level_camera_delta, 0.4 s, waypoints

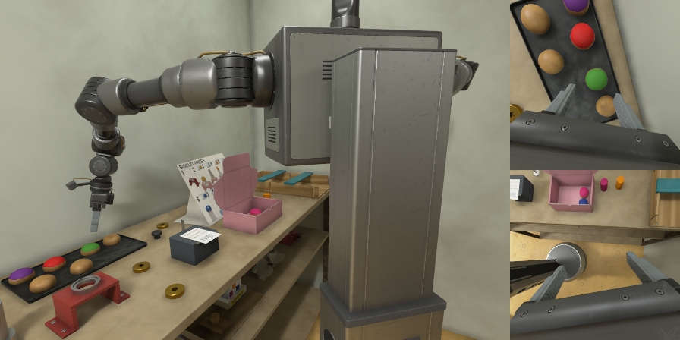R 390 71 1090, -41 91 10, 24 0 97, 110. L -570 336 867, -22 97 -13, -48 1 88, 71. Base. Camera 440, -1 18 98, 100 3 0

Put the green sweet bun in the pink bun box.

R500500500 L491514500501499501500
